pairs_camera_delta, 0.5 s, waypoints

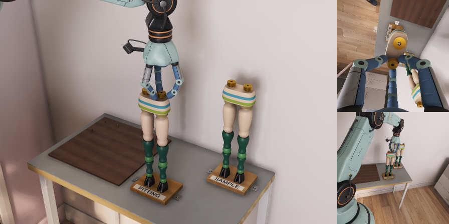R -19 -53 1183, 1 87 49, 75 -33 58, 30, tips 0 -23 147, 20 11 146, -19 11 146. Camera 1620, -1 -87 -50

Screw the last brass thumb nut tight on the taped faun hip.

position x=+0 y=+0 z=+0 rotation rx=-0.5 ry=-54.5 rz=-31.1 grip=+1 thumb thumb_x=+0 thumb_y=+0 thumb_z=+0 index index_x=+0 index_y=+0 index_z=+0 middle middle_x=+0 middle_y=+0 middle_z=+0
